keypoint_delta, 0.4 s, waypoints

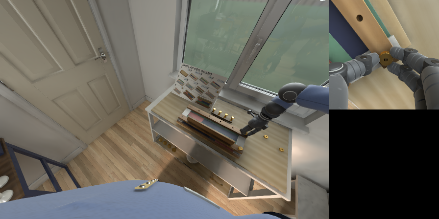R 558 685 369, 0 100 0, 96 0 27, 14, tips 0 -19 176, 15 19 178, -15 17 178. Base. Camera 1515, 0 76 65, 100 1 0

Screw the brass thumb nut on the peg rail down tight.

R500499502514499518485499484t500510496i500492497m500493498
